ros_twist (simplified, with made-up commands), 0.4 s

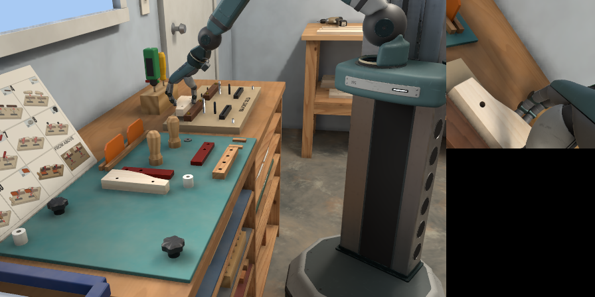R 327 -560 861, -15 -5 -99, 60 -80 -5, 47, tips 15 15 124, 24 76 126, 7 78 125. Base. Camera 1238 547 1284, -65 -66 -39, -70 71 -3

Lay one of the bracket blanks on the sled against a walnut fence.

twist: {linear: {x: -0.001, y: 0.002, z: -0.014}, angular: {x: 0.00, y: 0.00, z: 0.02}}
gripper: {position: 0.033}
thumb: {thumb_x: 0.000, thumb_y: 0.000, thumb_z: 0.000}
index: {index_x: 0.000, index_y: 0.000, index_z: 0.000}
middle: {middle_x: 0.000, middle_y: 0.000, middle_z: 0.000}
cmd_vel: {linear: {x: 0.000, y: 0.000}, angular: {z: 0.000}}
